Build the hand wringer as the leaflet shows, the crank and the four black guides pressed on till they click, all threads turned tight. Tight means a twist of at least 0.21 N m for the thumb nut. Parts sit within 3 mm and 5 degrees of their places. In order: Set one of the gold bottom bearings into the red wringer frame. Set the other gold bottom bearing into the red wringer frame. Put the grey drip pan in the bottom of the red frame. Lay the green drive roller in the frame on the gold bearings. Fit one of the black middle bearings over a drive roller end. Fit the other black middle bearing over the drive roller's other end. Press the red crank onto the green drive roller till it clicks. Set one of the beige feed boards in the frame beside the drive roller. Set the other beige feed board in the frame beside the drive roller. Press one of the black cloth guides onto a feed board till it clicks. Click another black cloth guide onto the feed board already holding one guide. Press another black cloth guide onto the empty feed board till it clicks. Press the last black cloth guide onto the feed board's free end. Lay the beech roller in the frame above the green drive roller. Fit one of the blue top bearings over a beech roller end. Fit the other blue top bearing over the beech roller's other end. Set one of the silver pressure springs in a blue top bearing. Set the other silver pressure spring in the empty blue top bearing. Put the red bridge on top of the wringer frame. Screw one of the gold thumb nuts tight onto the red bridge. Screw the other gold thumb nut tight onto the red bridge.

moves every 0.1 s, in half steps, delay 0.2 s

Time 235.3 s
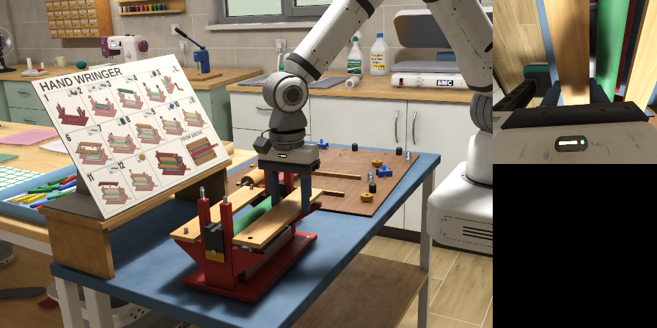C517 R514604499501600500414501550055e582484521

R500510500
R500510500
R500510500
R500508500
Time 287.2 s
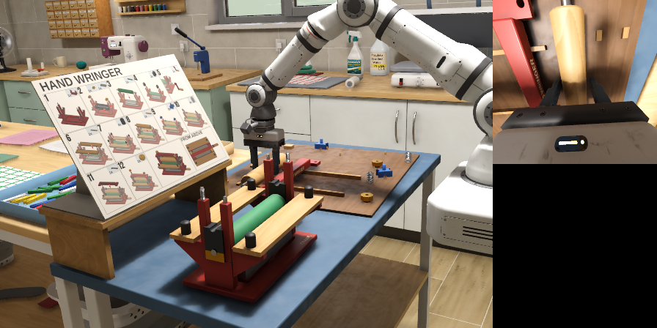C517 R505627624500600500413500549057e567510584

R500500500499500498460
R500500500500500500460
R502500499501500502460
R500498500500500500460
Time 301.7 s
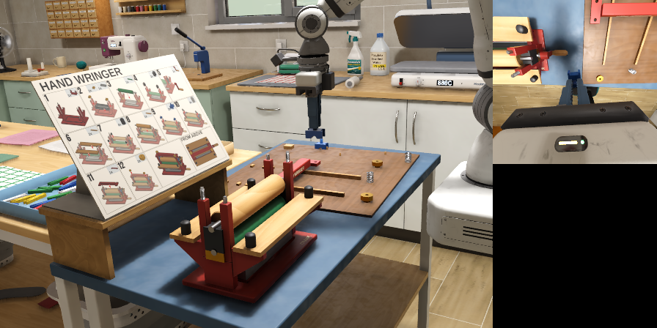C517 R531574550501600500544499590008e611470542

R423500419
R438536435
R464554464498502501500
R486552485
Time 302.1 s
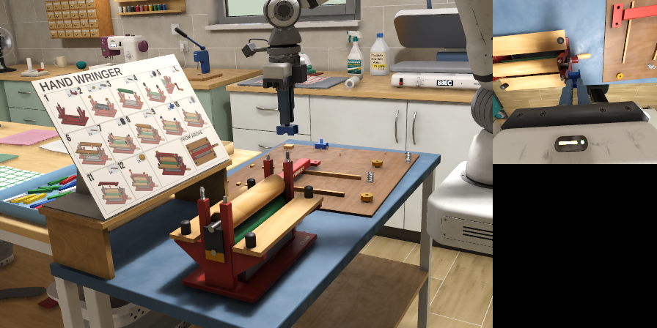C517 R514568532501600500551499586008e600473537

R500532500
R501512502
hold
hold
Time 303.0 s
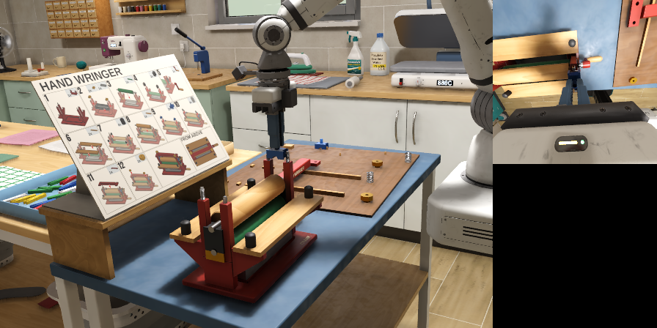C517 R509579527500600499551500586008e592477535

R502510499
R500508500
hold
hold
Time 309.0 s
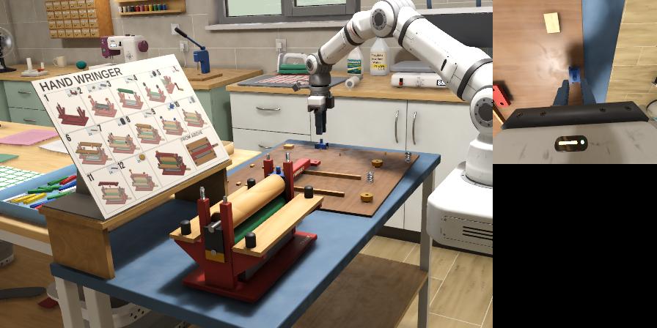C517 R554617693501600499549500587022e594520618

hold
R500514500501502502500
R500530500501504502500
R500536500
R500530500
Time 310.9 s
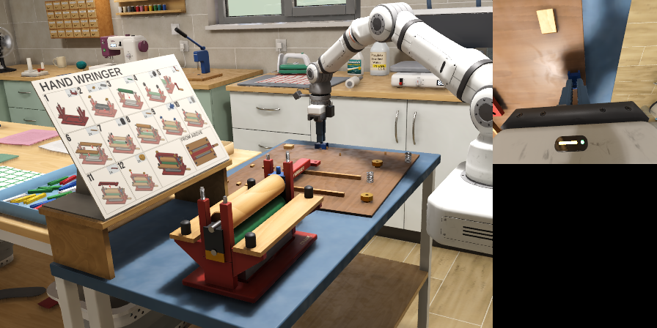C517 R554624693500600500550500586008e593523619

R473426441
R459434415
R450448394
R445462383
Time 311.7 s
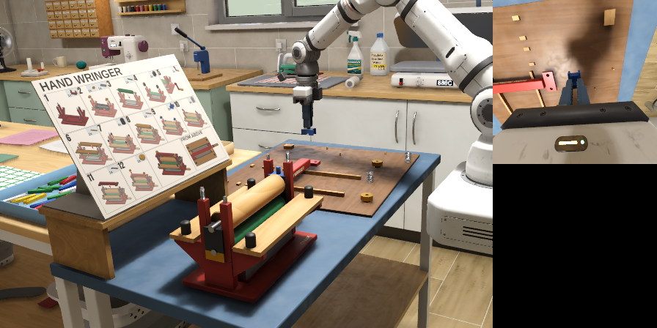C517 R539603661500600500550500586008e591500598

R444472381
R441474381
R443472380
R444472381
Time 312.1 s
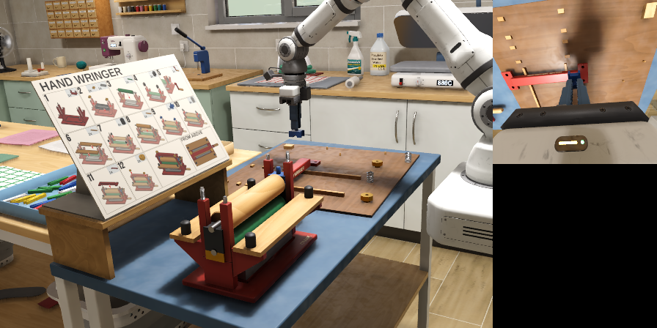C517 R528597636500600500550500586008e588491584

R444472381
R446474380
R446474380500502500500
R449472378
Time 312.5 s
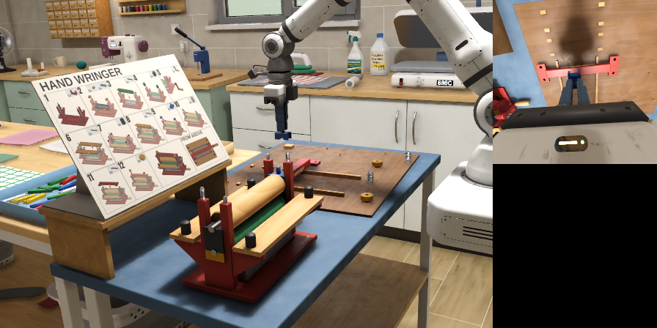C517 R516592612500600500550500586008e586486571

R451472377
R455472376
R458472374
R461472375
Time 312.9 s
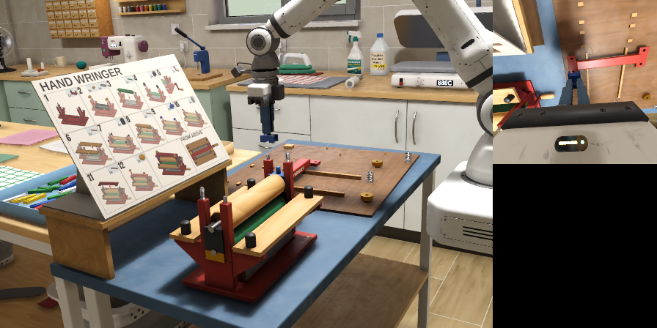C517 R506586587500600501551499586008e584483559

R463472374
R466474374
R469474372
R469472372
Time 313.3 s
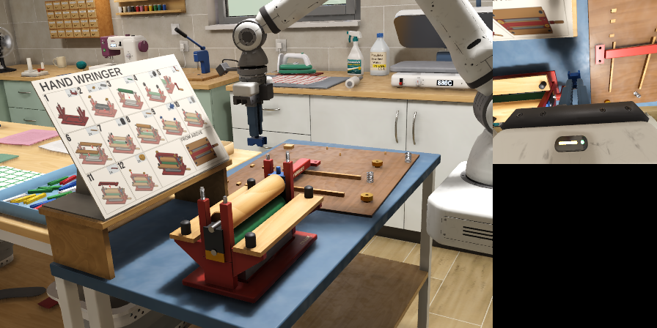C517 R498581561500600501551499586008e582482549

R469472372
R469472372
R469474372
R469472372
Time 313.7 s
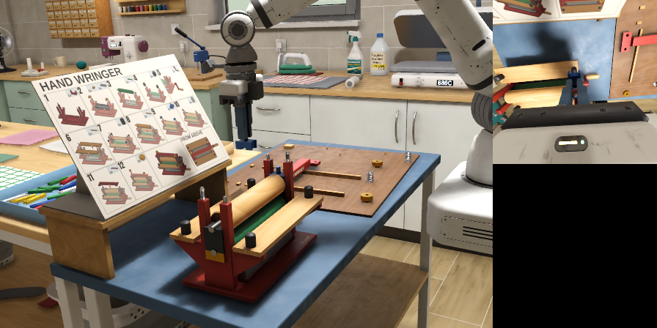C517 R492575534500600501551499586008e580483538

R471474371
R471474371
R469474372
R469480372
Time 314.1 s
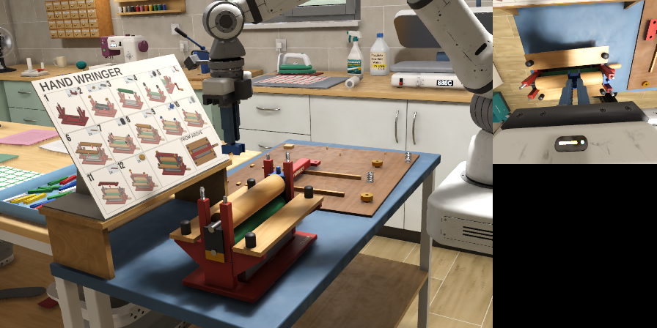C517 R486570508501600501551499586008e575488528

R470492374
R474522390
R479548416
R487560454
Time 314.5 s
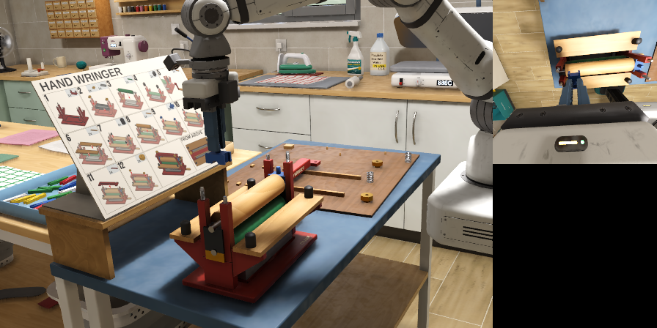C517 R480567481500600501551499586008e568497515

R496554483498502501500
R502532499
R501512502
hold
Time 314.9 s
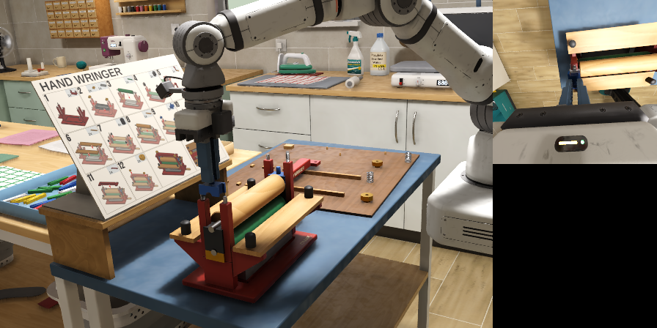C517 R478578473500600501552499586008e563505509

hold
hold
R501502502500498500500
R501508502499496498500
R501510502
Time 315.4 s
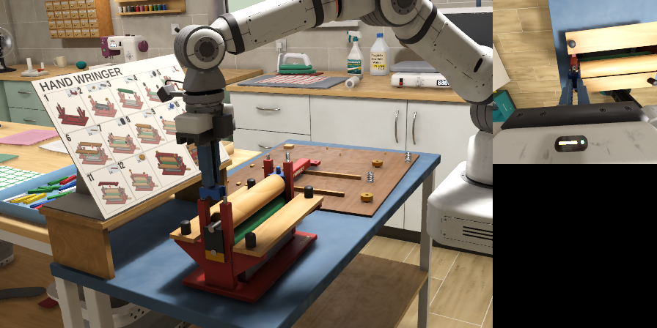C517 R478579473500600501552499586008e563505509

R500512500
R502510499
R502510499
hold
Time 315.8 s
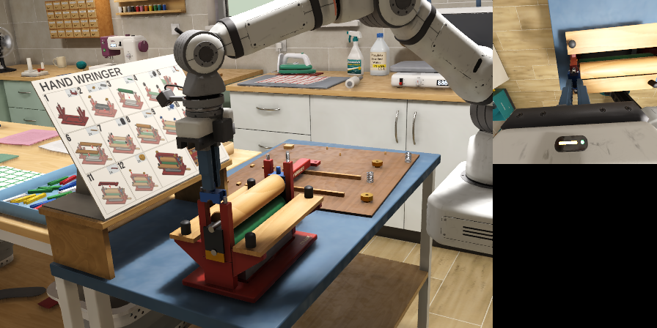C517 R478581473501600500550499586008e562505509

hold
hold
R500512500
R500526500
R500540500
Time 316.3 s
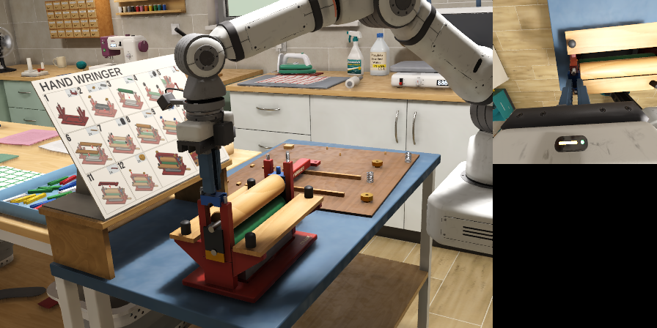C517 R478582473501600500550499586008e562506509

R501544502
R500538500
R500528500
R500514500
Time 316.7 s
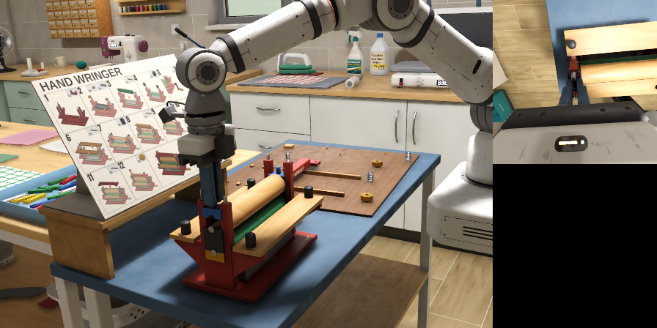C517 R478589473501600500550499586008e561507508

hold
R500500500
hold
R500500500500500500510
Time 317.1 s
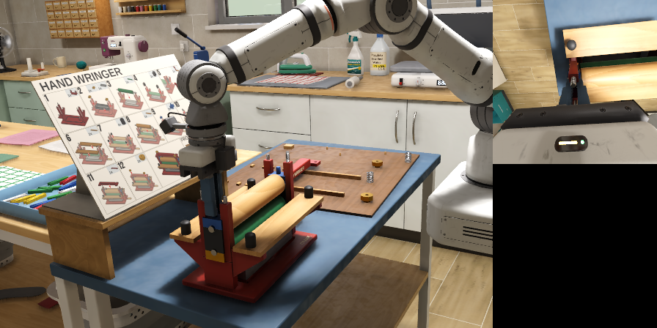C517 R478593473501600500550499586008e560508508

hold
hold
hold
hold
hold
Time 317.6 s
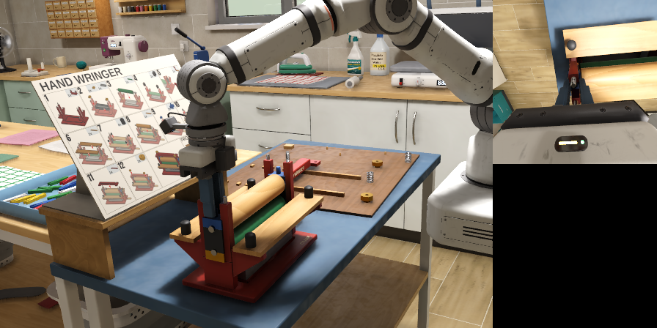C517 R478593473501600500550499586018e560508508

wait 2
R500472500
R501444502
R510416508
R526412521500500500513
R554434546500502500500
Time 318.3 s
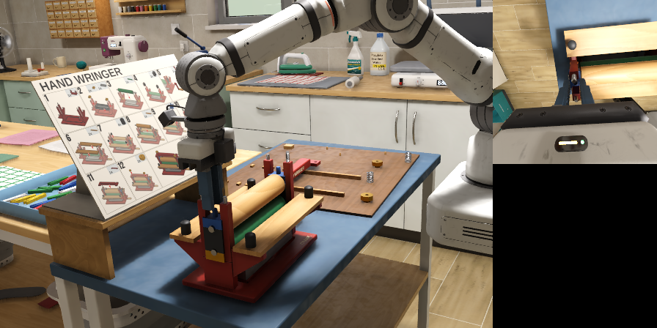C517 R478588473501600500550500586018e561507508

R585470571500506500500
R602500586500512500500
R606516589500518500500
R605526587502522499500
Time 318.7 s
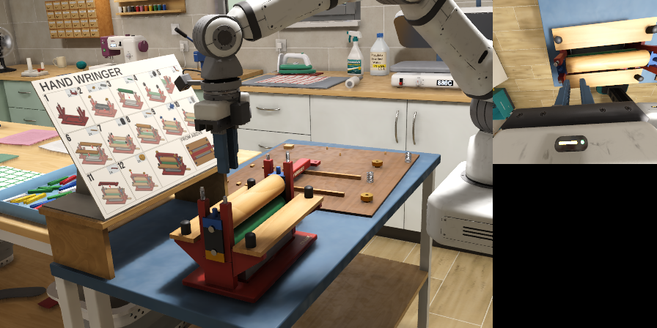C517 R488575482500600500552500586018e572493515

R603530588501526497500
R603528588499530498500
R604528590500534500500
R601528592502536499500
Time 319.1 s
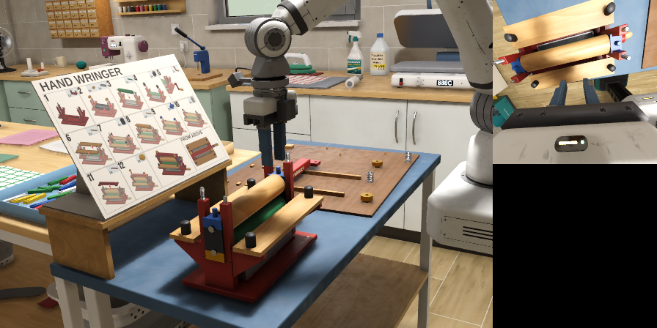C517 R509579500500600500564500577031e589479525

R596530595502538499500
R589530600502540499500
R587528603502540499500
R582528607502540499500
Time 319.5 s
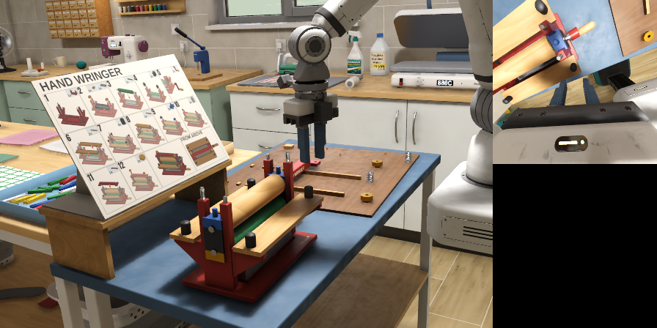C517 R529585519500600499581500559031e604472533

R575528611500540500500
R569528617500538500500
R564528620502536499500
R560528621502534499500
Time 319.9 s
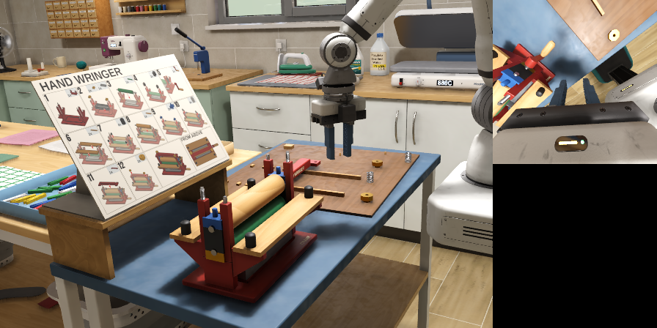C517 R546591541500600499594500533031e615469540

R558528622502532499500
R558528625502528499500
R558528625502524499500
R557532623502520499500
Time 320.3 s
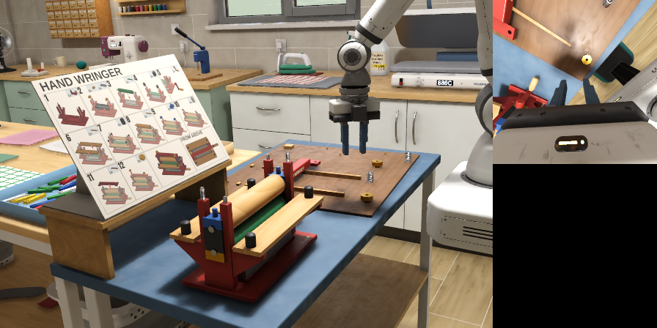C517 R559596565499600499600501509031e619468545

R554540620503514498500
R547554608503508498500
R539566589
R523568557
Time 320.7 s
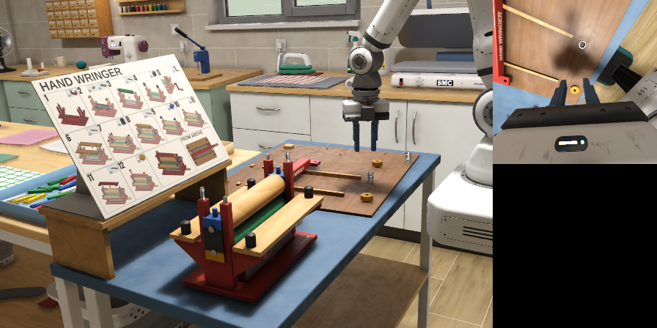C517 R571603590499600499600501494031e616470555

R509558528
R500536507
hold
R500500500500500500500
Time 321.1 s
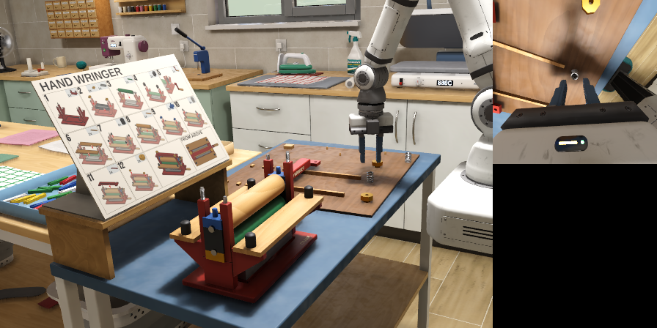C517 R576616602500600499600500493031e608475569

hold
R499500503
R499504503
R498520501
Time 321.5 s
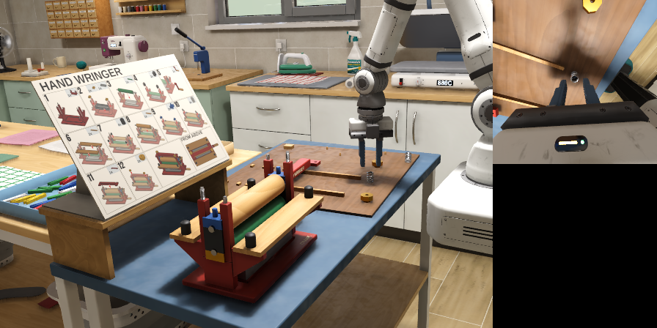C517 R576618602500600500600500493031e606476570

R498538501
R498548501
R501542502
R500524500
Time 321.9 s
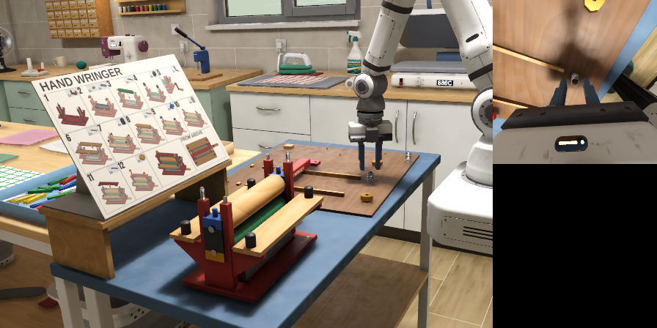C517 R576622603500600500600500493031e603478573

hold
hold
R502498499500500500497
hold
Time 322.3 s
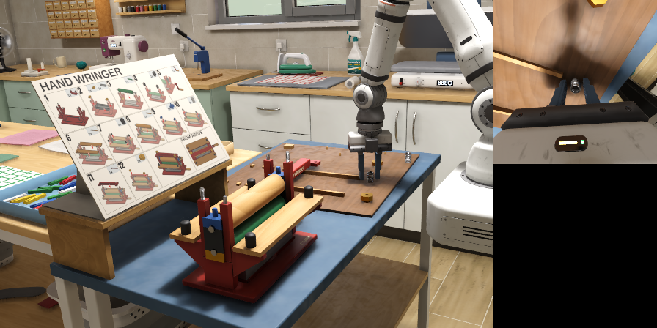C517 R576627603500600500600500493031e600482578

hold
R500500500500500500497
hold
R500500500500500500497
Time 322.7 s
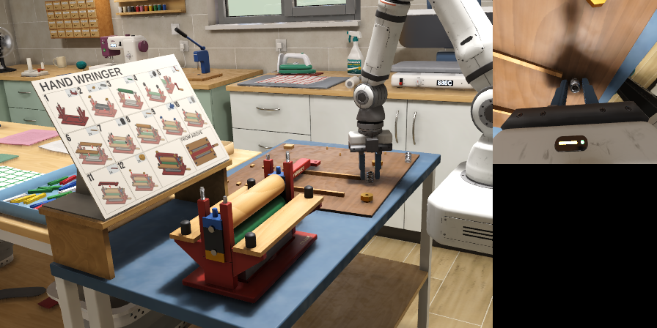C517 R576627603500600500600500493025e600481577

hold
R500500500500500500497
hold
R500500500500500500497
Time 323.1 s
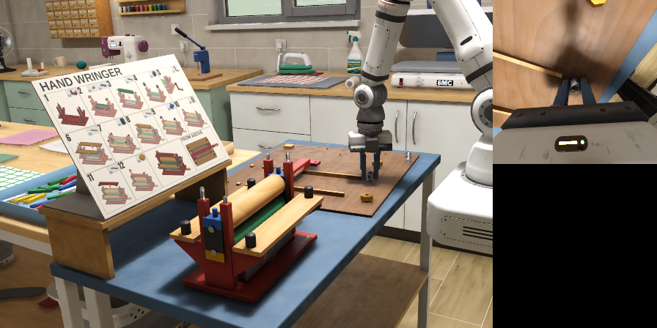C517 R576627603500600500600500493019e600481577

hold
R500500500500500500497
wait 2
R500474500
R495448496
R481422479500496500500
R463414458500492500500
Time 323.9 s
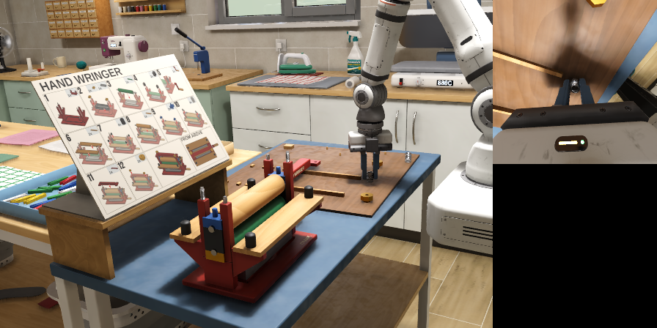C517 R576626603500600500600500493018e601481576

R441416436500482500500
R429424420500472500500
R420432411500462500500
R418438408500456500500
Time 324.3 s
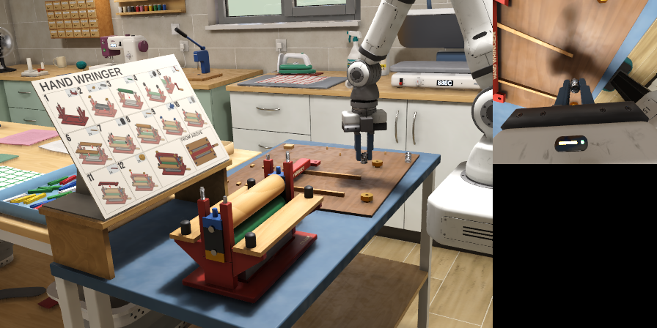C517 R569609595500600500600500499018e609473561

R418442408498448501500
R417442406497444499500
R415442407497440499500
R415444407498440501500
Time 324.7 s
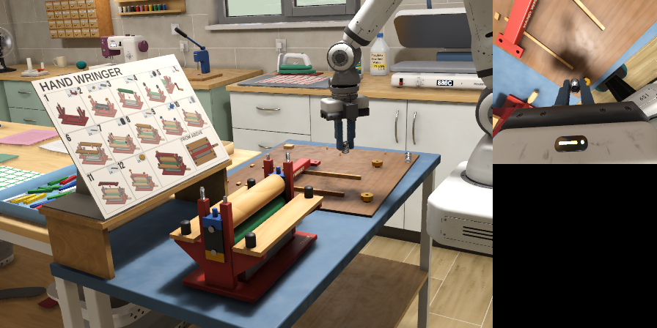C517 R553596577500600501596499529018e612470550

R415444407498442501500
R415442407498446501500
R414442406498452501500
R414446406498460501500
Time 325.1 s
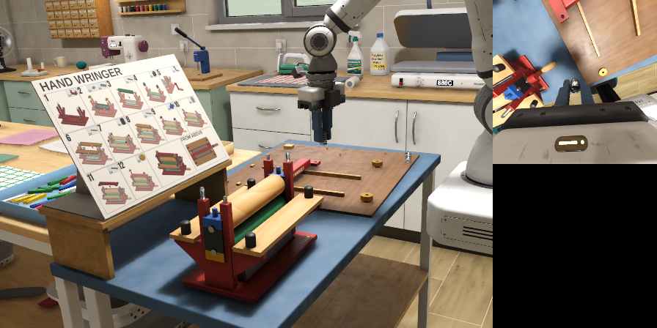C517 R536584558500600501576499565018e610470544

R413454404500470500500
R417470406499478498500
R436514427
R459556455498496501500
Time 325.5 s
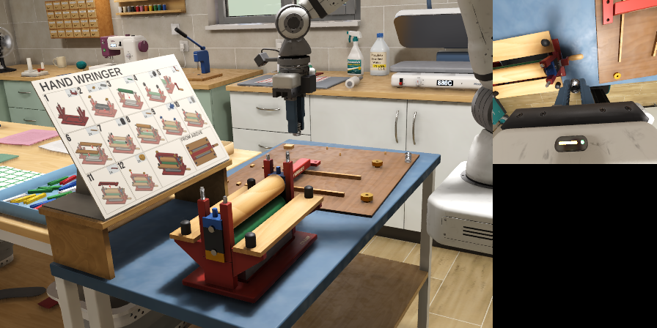C517 R519573538500600501554499584018e602472539

R481572482
R494560494
R501536502
hold
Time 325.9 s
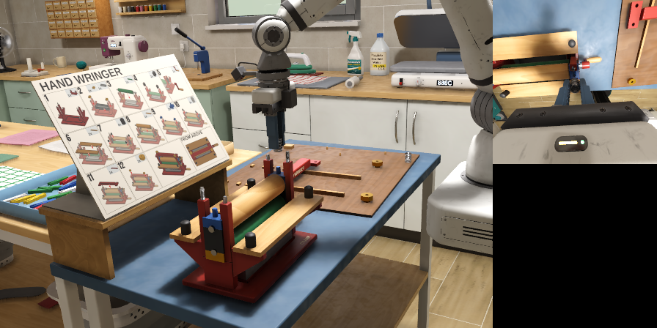C517 R509581527501600500550499587018e591477535

hold
hold
R500500500
R500504500
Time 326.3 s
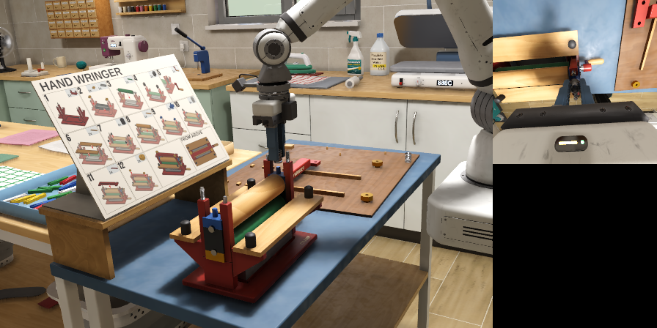C517 R509585527500600500550500587018e589478535

R502508499500502500500
R502510499
R500510500
R500510500
R500510500
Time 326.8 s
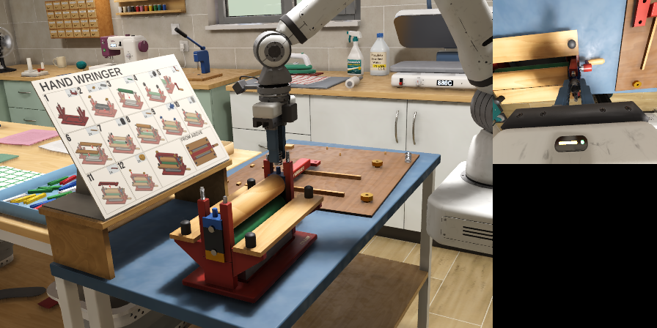C517 R509587527500600500551500586018e589478535

R500510500
R500510500
R500510500
R500508500
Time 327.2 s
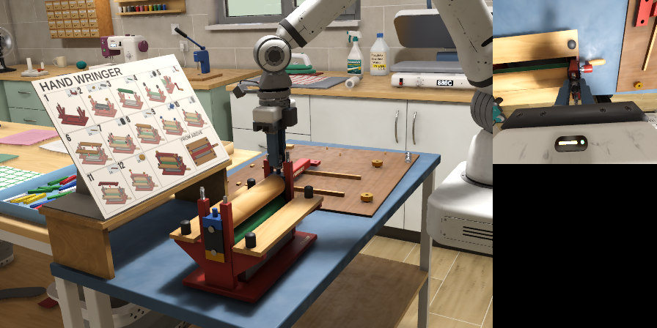C517 R509589527500600500551500586018e587479535

R500508500
R500508500
R500506500
hold
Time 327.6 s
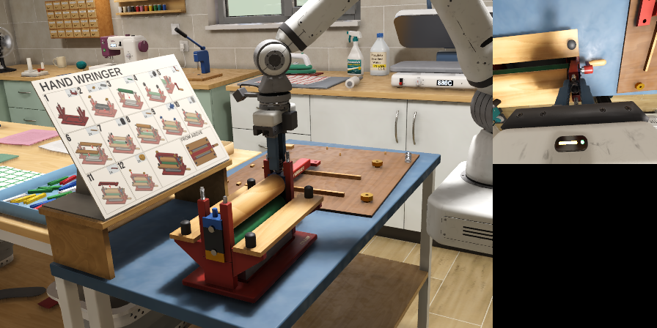C517 R509591527500600500551500586018e587480535

hold
hold
R500500500500500500510
hold
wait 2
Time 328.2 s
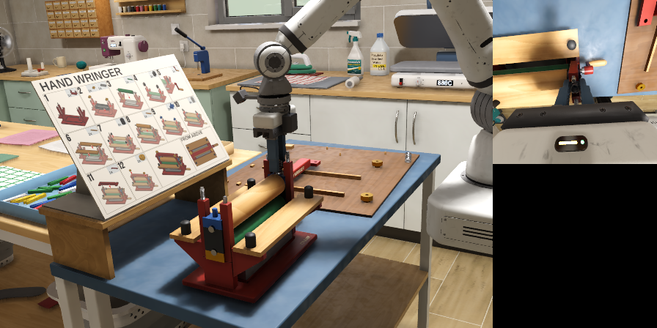C517 R509592527500600500551500586018e586480535

hold
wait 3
R500472500
R502442503
R513416513
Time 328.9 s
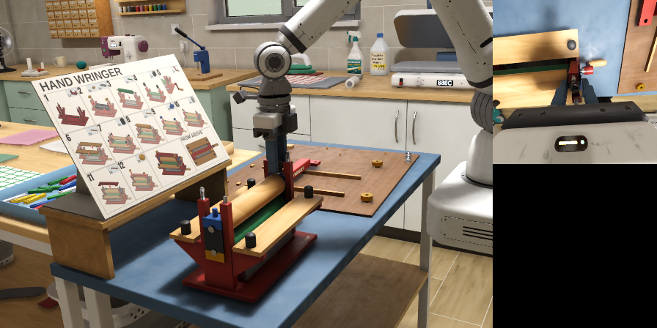C517 R509592527500600500551500586028e586480535

R529414529500502500503
R554442558500508500500
R579480584500514500500
R592510600500522500500
